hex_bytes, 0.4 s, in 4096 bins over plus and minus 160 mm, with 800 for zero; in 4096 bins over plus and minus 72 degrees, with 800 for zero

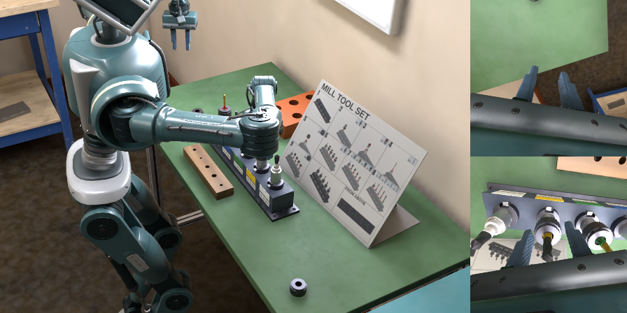R 74 1055 1390, 0 100 1, -73 0 68, 50. L -185 987 1893, -1 100 0, -100 -1 9, 34. Base. Camera 2014, 0 61 79, 100 0 0

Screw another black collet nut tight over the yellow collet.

7FF8008008028066E5B77800800800800800800B16800800800
